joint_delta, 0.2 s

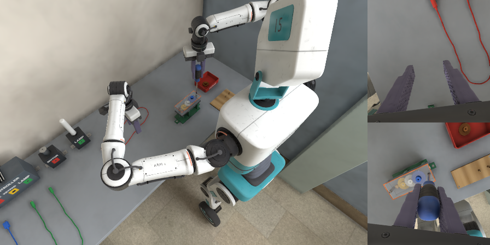R joints 128 13 -110 87 -52 83 92, 432 -22 256, -1 1 -100, -45 -89 0, 29. L joints 112 69 -101 105 -80 97 -51, 424 365 183, 0 0 -100, 100 6 0, 54. Torso joints 382. Base. Camera -110 484 1006, 42 -32 -85, -63 -78 -2

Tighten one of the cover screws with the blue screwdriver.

R496499525479496532409471 B500500500
